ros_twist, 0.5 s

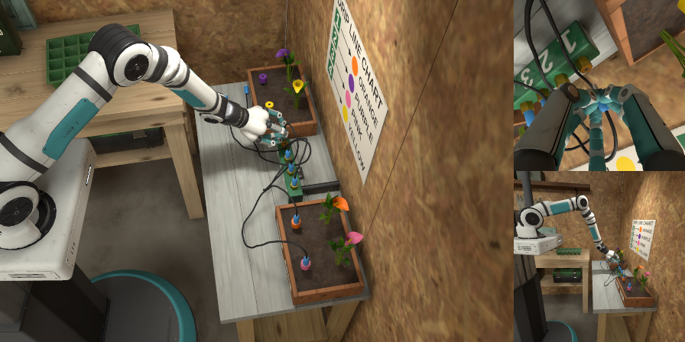R 626 432 127, 75 13 -65, 64 10 76, 11, tips 0 -10 144, 9 -3 143, 13 9 145, -13 8 145, -9 -3 144. Base. Camera 573 -483 1342, -1 54 -84, 100 0 -2

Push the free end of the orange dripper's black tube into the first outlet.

twist: {linear: {x: 0.000, y: 0.000, z: -0.027}, angular: {x: -0.01, y: 0.00, z: 0.00}}
gripper: {position: 0.000}
thumb: {thumb_x: 0.000, thumb_y: 0.000, thumb_z: 0.000}
index: {index_x: 0.000, index_y: 0.000, index_z: 0.000}
middle: {middle_x: 0.000, middle_y: 0.000, middle_z: 0.000}
ring: {ring_x: 0.000, ring_y: 0.000, ring_z: 0.000}
little: {little_x: 0.000, little_y: 0.000, little_z: 0.000}
cmd_vel: {linear: {x: 0.000, y: 0.000}, angular: {z: 0.000}}
